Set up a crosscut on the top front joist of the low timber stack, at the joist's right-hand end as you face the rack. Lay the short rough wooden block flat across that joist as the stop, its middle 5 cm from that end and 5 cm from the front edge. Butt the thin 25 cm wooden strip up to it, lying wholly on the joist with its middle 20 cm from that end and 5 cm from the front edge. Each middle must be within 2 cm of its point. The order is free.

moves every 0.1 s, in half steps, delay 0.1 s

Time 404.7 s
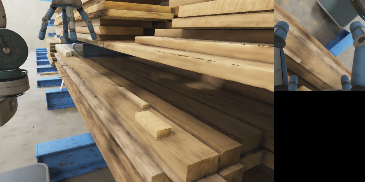C517 R437507437500600500455500589161t500407658i593500658m500593658r407500658e394451382

hold
Rt500508504i496500502m500496502r504500502
Rt500540511i480500508m500480508r520500508
Rt500574507i456500511m500456511r544500511
Rt500595488i444500508m500444508r556500508
Rt500581474i451500502m500451502r549500502
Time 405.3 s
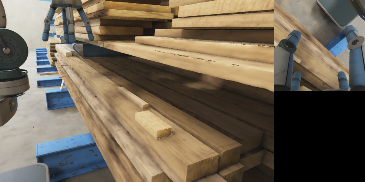C517 R437507437500600500455500589082t500464669i565500667m500565667r435500667e394451382

Rt500546478i470500499m500470499r530500499
Rt500517489i493500500m500493500r507500500
Rt500507495i498500499m500498499r502500499
Rt500499500i494500493m500485492r506500493
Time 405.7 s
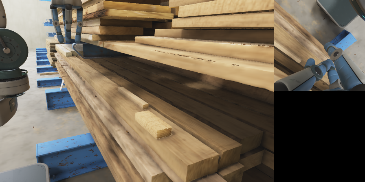C517 R437507437500600500455500589000t500522648i529500668m500534669r471500668e394451382

Rt500490506i491500478m500484477r509500478
Rt500484508i494500466m500489461r506500466
Rt500482508i499500465m500493462r501500465
Rt500485506m500491471
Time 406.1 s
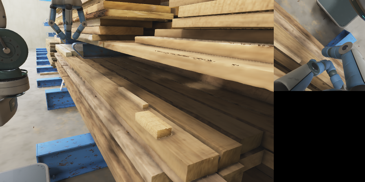C517 R437507437500600500455500589000t500518649i519500649m500530655r481500649e394451382

Rt500493502i502500491m500500490r498500491
Rt500495502i501500496m500500495r499500496
Rt500495502i500500497m500498499r500500497
Rt500502495m500494502
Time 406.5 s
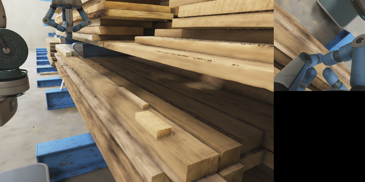C517 R437507437500600500455500589002t500502656i521500627m500522627r479500627e394451382

Rt500505494m500505506
Rt500507492m500512508
Rt500508490m500513508
Rm500514507
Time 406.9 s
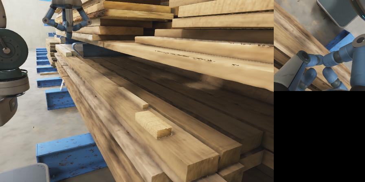C517 R437507437500600500455500589001t500505651i520500625m500525632r480500625e394451382

Rm500514506
Rm500515505
Rm500515504
Rm500516503
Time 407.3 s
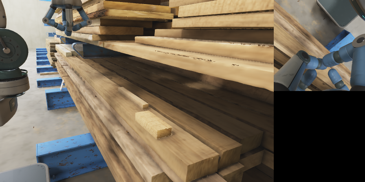C517 R437507437500600500455500589012t500511643i520500625m500542640r480500625e394451382

Rm500514503
Rm500510503
Rm500508502
Rm500507502
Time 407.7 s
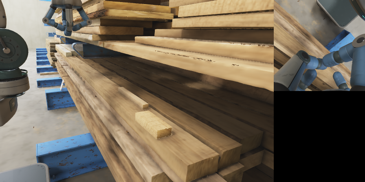C517 R437507437500600500455500589029t500511643i520500625m500560645r480500625e394451382

R509510489501508501500m500507502
R519526471506518503500m500506502
R529540455510526504500m500506502
R535546447511532506500m500506502
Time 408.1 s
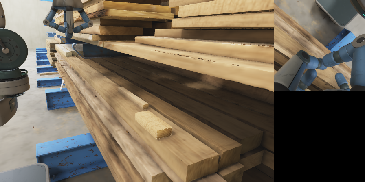C517 R440511433498600503463497593037t500511642i520500625m500567647r480500625e391451381

R538548444511534506500m500506502
R538548444510534504500m500506501
R538548444510534504500m500506501
R539548446511536506500m500506501
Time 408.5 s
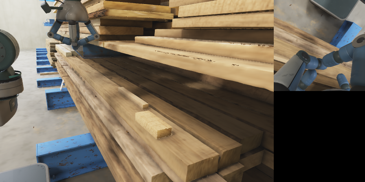C517 R446520423496599511484489598043t500511642i520500625m500574649r480500625e389451380

R538548447513536504500m500506501
R538546447511534503500m500506501
R539546448510534504500m500506500
R542546448510534504500m500506500
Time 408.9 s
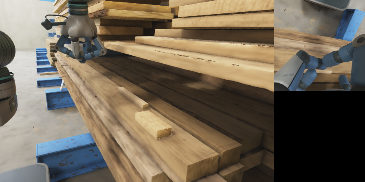C517 R456531410495598522514479597052t500511643i520500625m500582650r480500625e395450378

R542544448510534504500m500506500
R543540450510534504500m500506500
R545540451511536506500m500506500
R548540451511536506500m500506500
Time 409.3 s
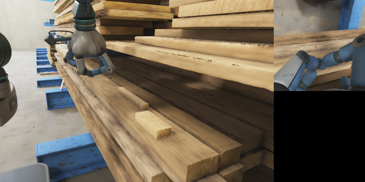C517 R464540401497596529535474590058t500511643i520500625m500588650r480500625e402450376

R549538453510534504500m500506499
R548538454510534504500m500507499
R548536454510536504500m500507499
R550534454511536503500m500506499
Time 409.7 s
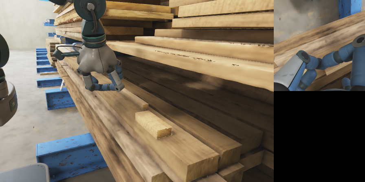C517 R474548391501593537558469575065t500511643i520500625m500596650r480500625e414452371

R552534456510534504500m500506498
R552534456511534506500m500507498
R552532459511534506500m500506498
R550532457510534504500m500506498
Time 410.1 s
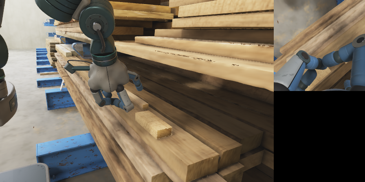C517 R485555382507590543577467555074t500511643i520500625m500604648r480500625e425457364

R546530461508530503500m500506497
R539526468508526503500m500506497
R526516478504518501500m500506497
Rm500506497
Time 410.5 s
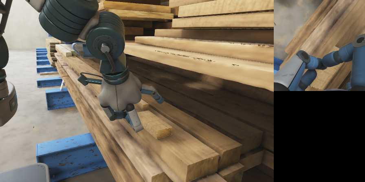C517 R495562374514587547588467534080t500511643i520500625m500611646r480500625e433464357

R501500499500502500500m500506497
Rm500505497
Rm500505496
R506508506m500506496
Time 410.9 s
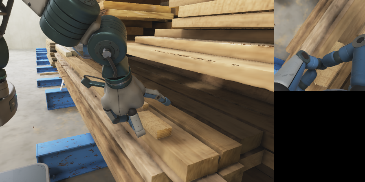C517 R497562372515587548589467531088t500511643i520500625m500618642r480500625e434465356

R514522512500502500500
R521530516m500505496
R520530515500504500500
R518524513
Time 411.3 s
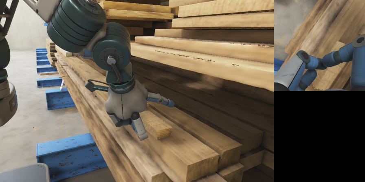C517 R499566374516587547590467530094t500511643i520500625m500624638r480500625e437467356

R515518510
R513510507
hold
hold
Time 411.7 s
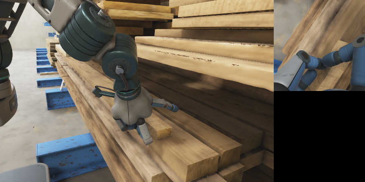C517 R503570376516587547590467529093t500511643i520500625m500624638r480500625e440470357

hold
Rm500493506
Rm500485511
Rm500484512
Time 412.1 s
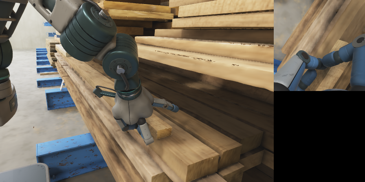C517 R503570377517587547590467529087t500511643i520500625m500618643r480500625e440470357

Rm500483511
Rm500482510
Rm500482509
Rm500481508
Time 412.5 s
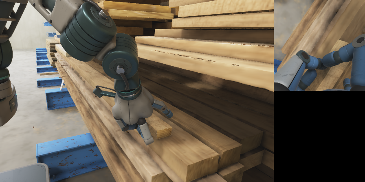C517 R503570377517587547590467529066t500511643i520500625m500596656r480500625e440470357

Rm500481506
Rm500481505
Rm500480504
Rm500480503
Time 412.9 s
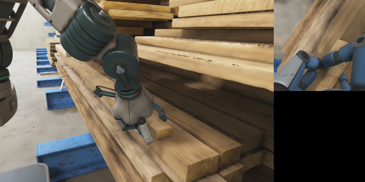C517 R503570377517587547590467529048t500511643i520500625m500578662r480500625e440470357

R499502499500500500500t500501500m500480503
R499500499500502500500t500502499m500480502
R500488492501512501500t500504498m500480502
R500476486501522501500t500506497
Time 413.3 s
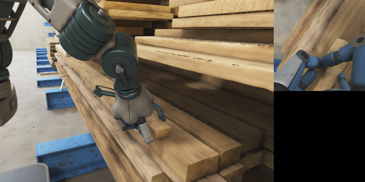C517 R503569376518586547591467526046t500508646i520500625m500573663r480500625e439469357

R503478489503530500500t500509494
R506490494503536500500t500512489
R510498496504538501500
R513498493506538500500
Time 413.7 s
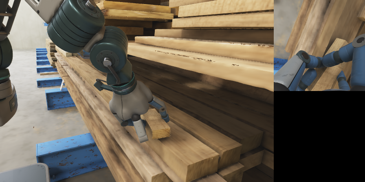C517 R504566374528586544594467505046t500510645i520500625m500574663r480500625e436465358

R514498492504536499500
R514500492503536500500
R516500493503538500500
R519500493504538499500
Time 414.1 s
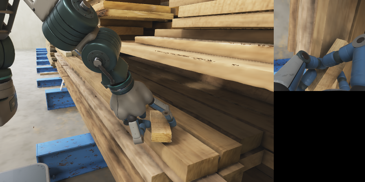C517 R508566372540584536591467475046t500511644i520500625m500575662r480500625e434463362

R520498492504538499500
R523498492503538500500
R523500492501538499500
R524500493503538497500
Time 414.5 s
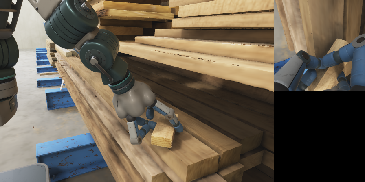C517 R513566370549583526580468450046t500511644i520500625m500576662r480500625e434461366

R524500493503538497500
R527500493503536497500
R527500493503536497500
R527500491503538497500
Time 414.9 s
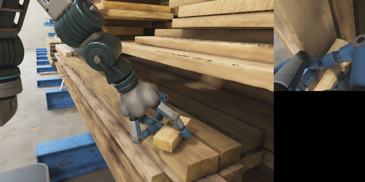C517 R518566369555582515565469431046t500511644i520500625m500576662r480500625e435461370

R528500492501538496500
R531500492500538497500
R528502492501536499500
R524504493503532497500
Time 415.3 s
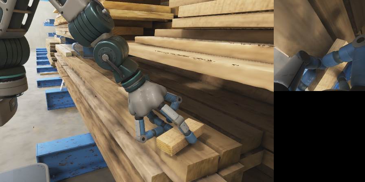C517 R525567366559581499540469414046t500511644i520500625m500576662r480500625e439461379

R520512492500522497500
R517518495499514499500
R510514499
R501506499
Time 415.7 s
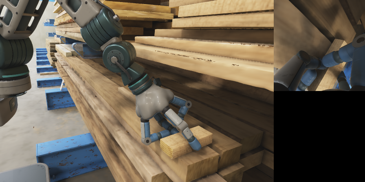C517 R529569365559580492530470409046t500511643i520500625m500576662r480500625e443463381

hold
hold
R500502500t500496503m500503500
Rt500494505m500496502
Rt500492507m500493503
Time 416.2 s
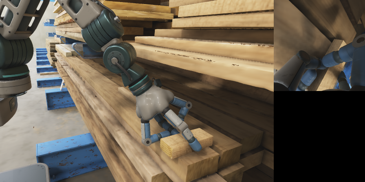C517 R529570365559580492529469410049t500510644i520500625m500578662r480500625e443464382

Rt500493506m500493503
Rt500498502m500493503
Rt500502498m500497502
R500504503t500505495m500503500
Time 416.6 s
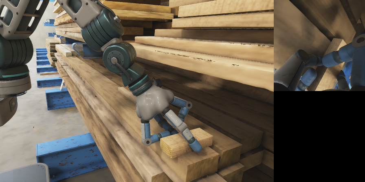C517 R529569364560580492529469410052t500505649i520500625m500576665r480500625e443464381

Rt500508492m500511497
Rt500509491m500519493
Rt500508493m500519492
Rt500503498m500514493
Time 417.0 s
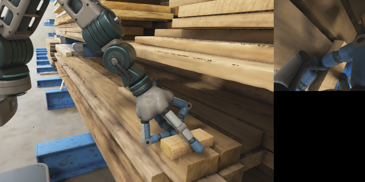C517 R529570365559580492530469410058t500513640i520500625m500591660r480500625e443464382

Rt500497504m500503499
Rt500493507m500497502
Rm500495503
R500500500t500496503m500499500
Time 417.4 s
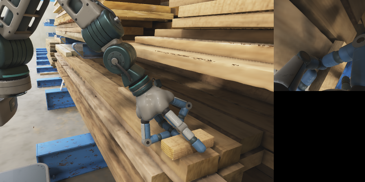C517 R529570365559580492530469410067t500510644i520500625m500597658r480500625e443464381

R494486503m500506497
R481464510m500507496
R473456518497496500500m500507496
R471470528494486500500m500506496
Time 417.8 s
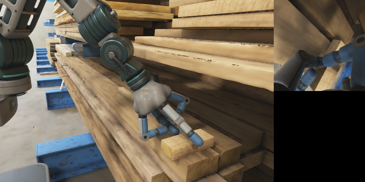C517 R525564366560580492530468410075t500508646i520500625m500602655r480500625e438460384

R470488540490476501500
R466496552487470501500m500502499
R465500559487466501500m500498501
R463502560486466503500m500498501
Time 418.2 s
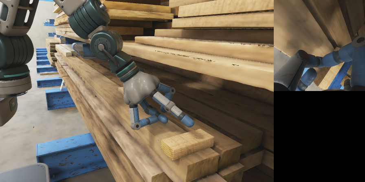C517 R519562375560580497545462419079t500508646i520500625m500605653r480500625e434457386

R463502560486466503500
R463500560487466501500m500498501
R464500557487466501500m500497501
R465502556486466503500m500497501
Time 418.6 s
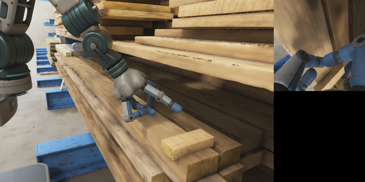C517 R511563388560580504564455437076t500508646i520500625m500602654r480500625e428454390

R465502559486466503500m500496501e479492509
R465500559486466503500m500494502
R465500556487466501500
R465500559487466501500
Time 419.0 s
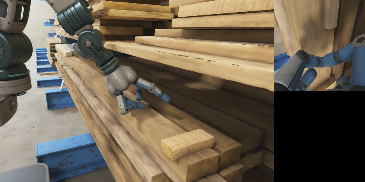C517 R504563401557582509577450461070t500508646i520500625m500597656r480500625e424452393

R465500559486466503500
R465500559486466503500
R466500557486466503500
R466500557486466503500
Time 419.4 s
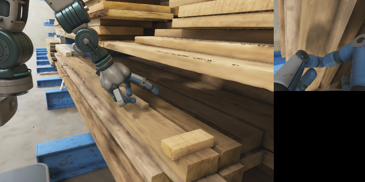C517 R496563413553584515585449487068t500508646i520500625m500595657r480500625e419451396

R468500559487466501500
R466500557487466501500
R466500557486466503500e487498507
R466500557486466503500e490500504
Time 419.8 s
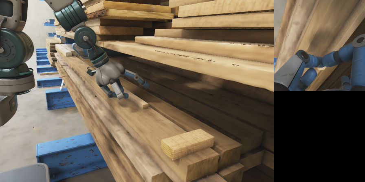C517 R489563426548586519585449514068t500508646i520500625m500595657r480500625e415450400

R471498553487468501500e493500504
R474498550489470500500e496500504
R481500535492478500500e500500503
R490500515496490501500
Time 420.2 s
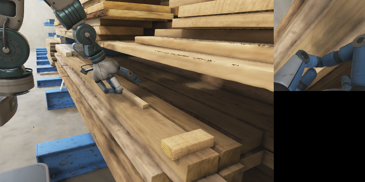C517 R482563437543588521579452539068t500508646i520500625m500595657r480500625e414450401

hold
hold
hold
R511516506
R522530512e545512515
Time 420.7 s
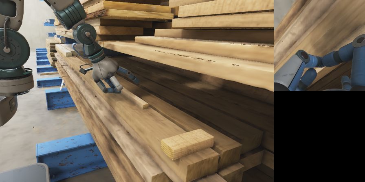C517 R482563438542588521579453540068t500508646i520500625m500595657r480500625e415451402

R527534513e549518514
R522528509e541518514
R520522512e531514515
R515516510
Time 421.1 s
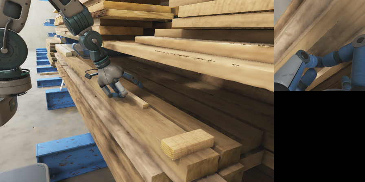C517 R487569440542588521579453540068t500508646i520500625m500595657r480500625e423453405

R510508504
hold
Rt500499501
Rt500498502
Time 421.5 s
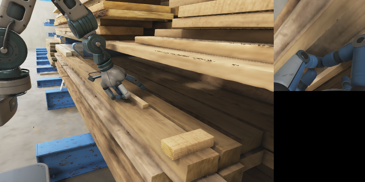C517 R489571441542588521579453540068t500508646i520500625m500595657r480500625e426455406

Rt500499500m500499499
Rt500499501m500490503
Rm500481506
Rt500499501m500481505
Rt500505495m500481504
Rt500508492m500480503
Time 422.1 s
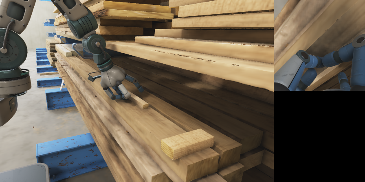C517 R489571441542588521579453540052t500508646i520500625m500579661r480500625e426455406

Rt500506494m500480502
Rt500500499m500480501
Rt500497503m500481500
Rm500483499
